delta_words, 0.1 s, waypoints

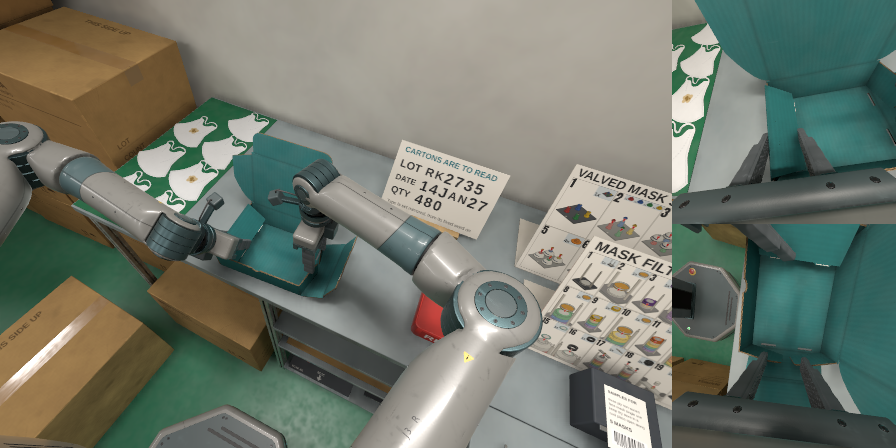R -4 673 401, 0 100 1, 37 -1 93, 60. L -210 698 458, 17 83 54, 93 4 -36, 50. Base. Camera 750, 6 80 60, 100 -7 0

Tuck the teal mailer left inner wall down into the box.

R down 12 away 2 tipnear 1 open 2 L left 14 down 26 away 6 tipnear 3 cw 1 tipright 2 close 13 B500500500
